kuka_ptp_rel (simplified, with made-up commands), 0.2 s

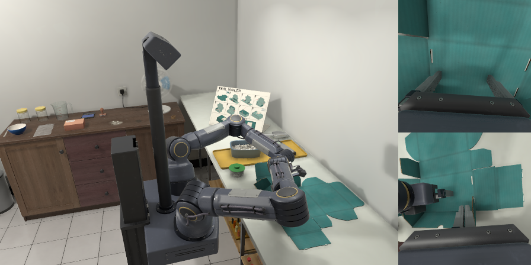R joints 38 60 71 115 -89 65 76, 467 -107 105, 30 17 -94, -3 -98 -18, 2. L joints 13 79 58 82 -83 78 63, 518 20 15, 0 0 -100, -2 -100 0, 110. Torso joints 578. Base. Camera -97 -1046 935, 19 88 -43, 97 -23 -4

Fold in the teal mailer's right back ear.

R: PTP_REL {A1 -2.47, A2 3.36, A3 -2.45, A4 -10.87, A5 3.83, A6 3.52, A7 -9.91}
R: GRIP(42.0)
L: PTP_REL {A1 -0.01, A2 -0.14, A3 0.09, A4 0.10, A5 0.08, A6 0.09, A7 0.05}
L: GRIP(109.7)
SET_torso({t1 -1.2})
